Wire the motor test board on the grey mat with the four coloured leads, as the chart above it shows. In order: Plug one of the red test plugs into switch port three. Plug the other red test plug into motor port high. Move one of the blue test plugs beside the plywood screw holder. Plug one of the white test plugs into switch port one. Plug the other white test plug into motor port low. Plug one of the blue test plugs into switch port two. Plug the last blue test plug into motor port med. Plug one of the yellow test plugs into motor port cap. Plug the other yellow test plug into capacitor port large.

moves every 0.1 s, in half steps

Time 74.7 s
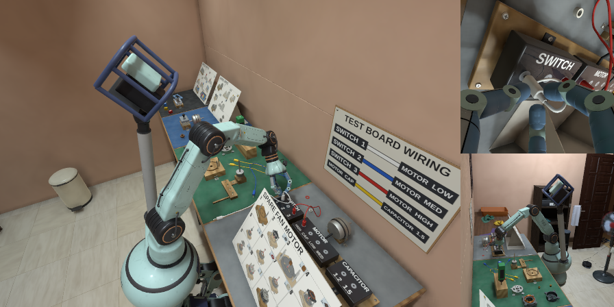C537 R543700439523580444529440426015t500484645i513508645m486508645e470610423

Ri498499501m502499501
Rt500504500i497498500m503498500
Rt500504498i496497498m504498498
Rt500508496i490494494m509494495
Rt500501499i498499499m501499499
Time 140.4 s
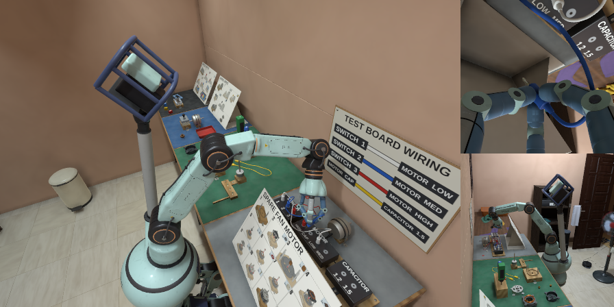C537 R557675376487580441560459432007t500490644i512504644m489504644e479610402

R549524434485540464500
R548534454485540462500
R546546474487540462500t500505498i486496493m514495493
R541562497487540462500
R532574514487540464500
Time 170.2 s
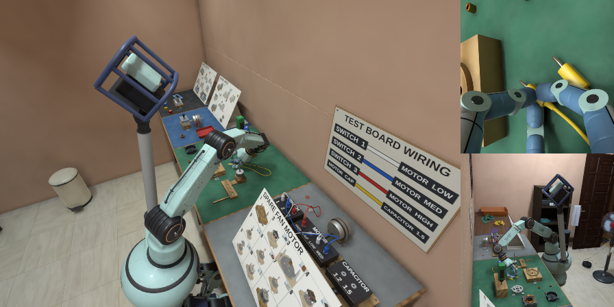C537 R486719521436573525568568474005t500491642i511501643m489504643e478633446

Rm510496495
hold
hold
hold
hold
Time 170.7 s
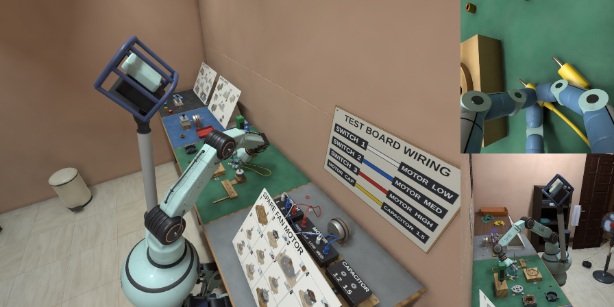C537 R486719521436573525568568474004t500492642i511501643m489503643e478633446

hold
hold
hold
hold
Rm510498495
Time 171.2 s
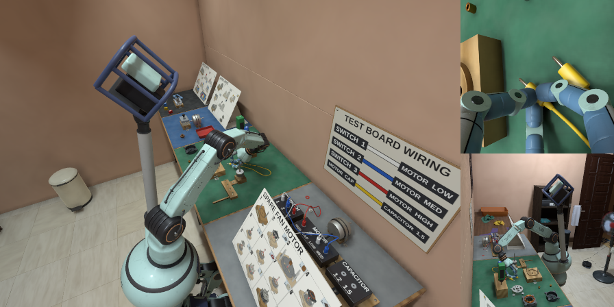C537 R486719521436573525568568474004t500492642i511501643m489503643e478633446

hold
hold
hold
hold
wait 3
Rt500498501i493501497m507500497
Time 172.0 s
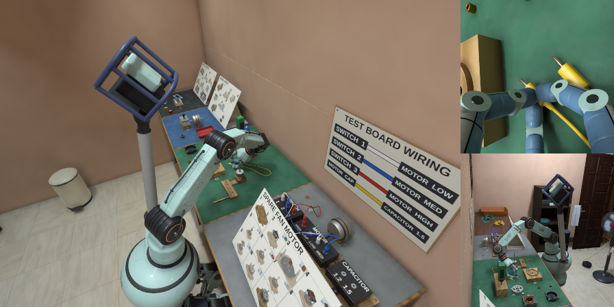C537 R486719521436573525568568474004t500492642i510501643m489503643e478633446

Rt500492504i501506502m498504502
Rt500494503i500505501m500504501
Rt500501499i494501497m506500497
R500502500t500507496i490498495m511496494
hold
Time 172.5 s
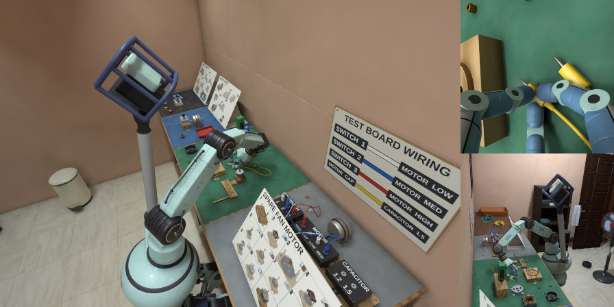C537 R486719521436573525568568474006t500489642i511502643m488504644e478633446

hold
Rt500501500
hold
hold
hold
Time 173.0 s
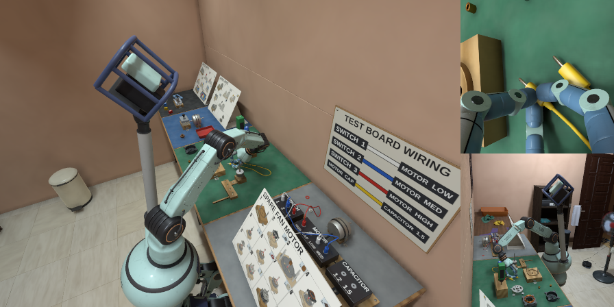C537 R486719521436573525568568474005t500491642i511501643m489503643e478633446

hold
hold
hold
hold
hold
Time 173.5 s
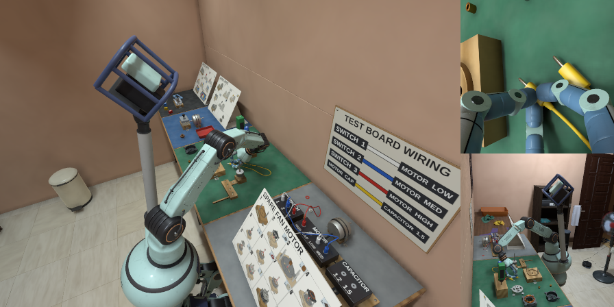C537 R486719521436573525568568474005t500491642i511501643m489503643e478633446

hold
hold
hold
hold
hold
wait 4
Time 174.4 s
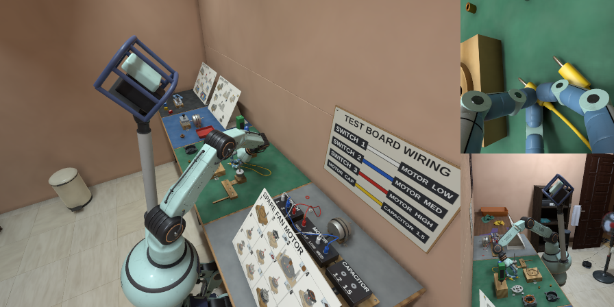C537 R486719521436573525568568474004t500491642i511501643m489503643e478633446

hold
hold
hold
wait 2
R500496500
R500492500
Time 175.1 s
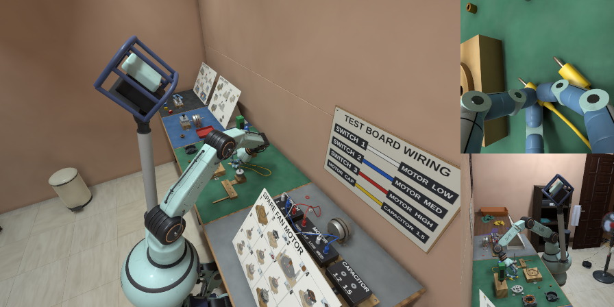C537 R486719521436573525568568474004t500492642i511501643m489503643e478633446

R500488500
R500486500
R500482500
R500478500
R500470500
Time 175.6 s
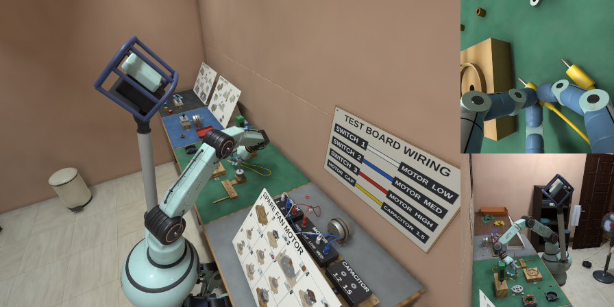C537 R486714521436573525568568473004t500492642i511502643m489502643e477631445

R500464500
R500462500
R498462500
R500476500
hold
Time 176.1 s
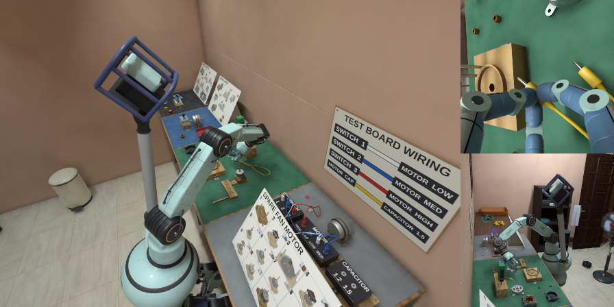C537 R486706521436573525568568474004t500492642i511502643m489502643e475627444

R500500500
hold
hold
hold
hold
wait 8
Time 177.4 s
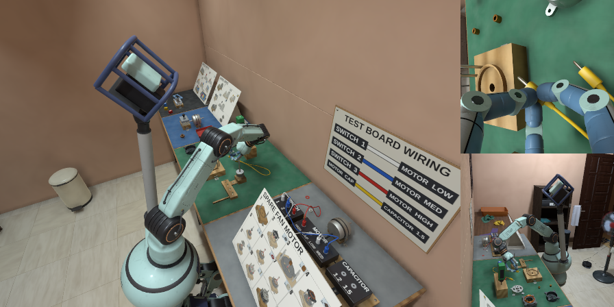C537 R486706521436573525568568474004t500492642i511502643m489502643e475627444

hold
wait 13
R497526490500498500500
R495550477
R495552477
R494542481500500498500
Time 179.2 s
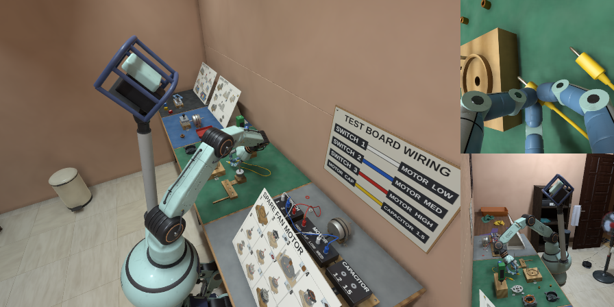C537 R485715517436573524568569474004t500492642i511502643m489502643e477628443

R498528488
R501516496i490498495m509498495
R500508500t500498501i494500497m505501498
Rt500492503i501504501m498505501
Rt500489504i507507503m494507503
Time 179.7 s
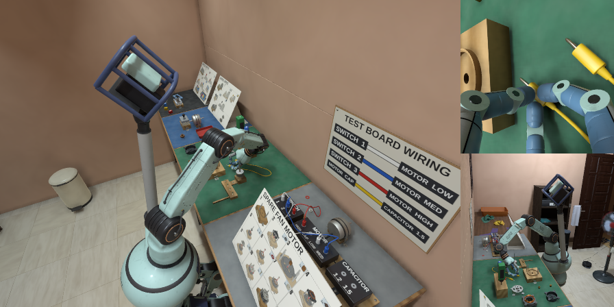C537 R485718516436573524569568474009t500487644i511504643m488505644e477628443

Rt500491504i508508504m493507504
Rt500495502i506505503m495504503
R500502500i502503501
R500508500
R498514500
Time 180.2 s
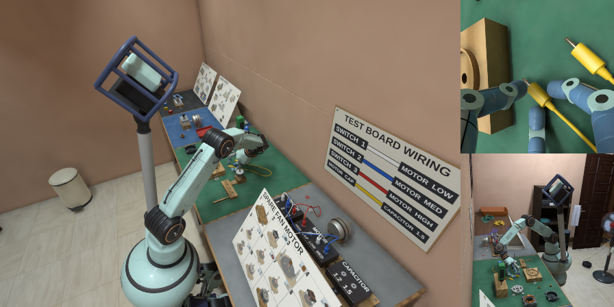C537 R485719516436573524569568474024t500480647i518509646m483509647e477629443

R498510502
R498508502
Rm499503501
Ri500503501m499504501
Rm500503501
Rt500504499i496500499m505500499
R496508501t500508497i491497496m510497496
Rt500511495i486494493m515494493
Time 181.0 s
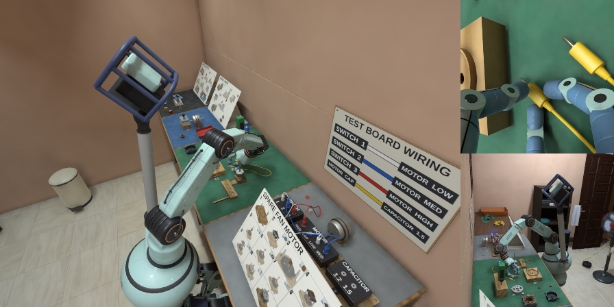C537 R485720516436573524569568474015t500483645i514506644m486506645e477629444

Rt500510495i487495494m514494493
R500502500i488496495
Rt500504499
Ri488496494
Rm513497494
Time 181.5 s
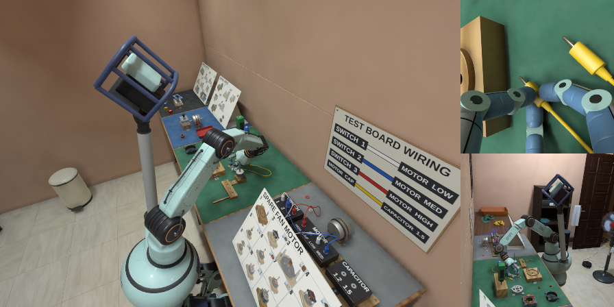C537 R485720516436573524569568474007t500490643i512504644m488503644e477629444

R500498500
R500494500i487497494m513497493
R500490500
R500486500t500502499
R500482500
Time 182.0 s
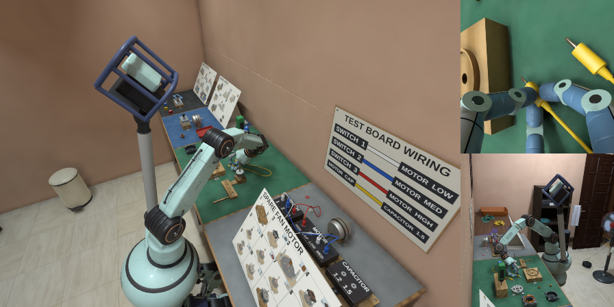C537 R485718516436573524569568474007t500491643i512504644m488503644e477628443

R500478500
R500470500m514497493
R500464500
R500460500i486498493
R498462500
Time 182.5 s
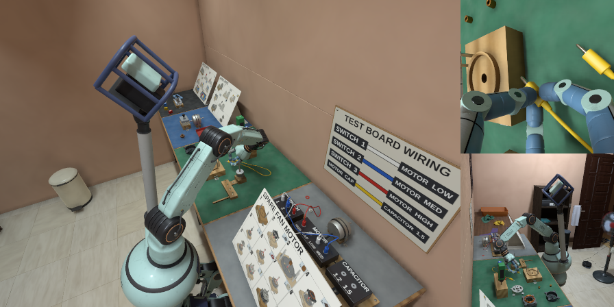C537 R485710516436573524569568474007t500491643i512504644m489504644e475625441

R498476500m514498493
R500492500t500501499
hold
hold
R524480501500512498500t500501500
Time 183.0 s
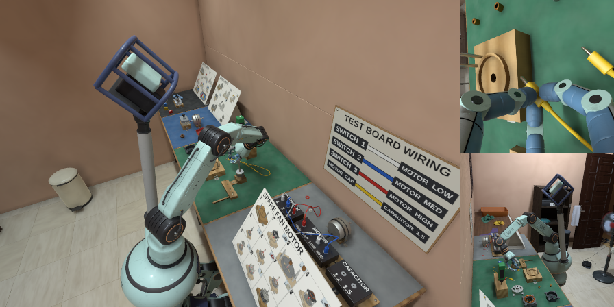C537 R484707516436573524569568474007t500491642i512504644m488504644e474624441

R551456499503524492500m515498492
R572436487504538488500
R584424475504548486500
R588422459506552487500i485498492
R586428445506552487500
